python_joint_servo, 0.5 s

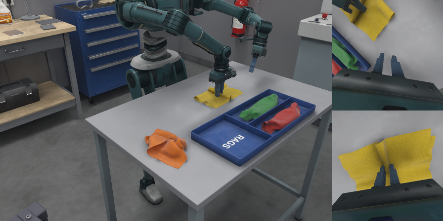R joints 91 4 -123 90 -88 57 86, 400 14 15, -1 0 -100, -1 -100 0, 12. L joints 51 54 -58 105 -99 81 -107, 437 214 92, 0 -30 -95, -50 83 -27, 21. Torso joints 466. Base. Camera 1201 -1049 665, -65 58 -49, 67 74 -2
right.servo_j([1.593, 0.072, -2.154, 1.573, -1.540, 0.992, 1.496])
right.gripper.move(0.012)
left.servo_j([0.889, 0.950, -1.019, 1.836, -1.721, 1.420, -1.865])
left.gripper.move(0.021)
torso.move(0.466)
base.move(0.000, 0.000, 0.000)

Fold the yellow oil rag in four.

right.servo_j([1.607, 0.077, -2.145, 1.586, -1.531, 1.002, 1.497])
right.gripper.move(0.007)
